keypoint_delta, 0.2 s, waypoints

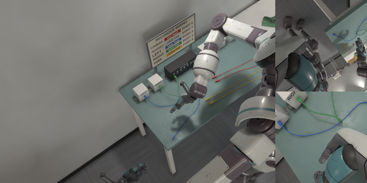R -36 1441 907, -76 51 -41, 15 74 65, 12, tips 21 35 153, 23 81 155, 8 54 93. L -229 1345 506, 78 -41 47, -33 -91 -25, 11, tips 21 -36 153, 23 -80 155, 9 -54 93. Base. Camera 1560, -15 79 60, 98 19 0

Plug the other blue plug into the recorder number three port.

R506503486517497474502496488t500499500i500500500m500500500 L501500500500504501497496499t500499500m500500500 B500500500
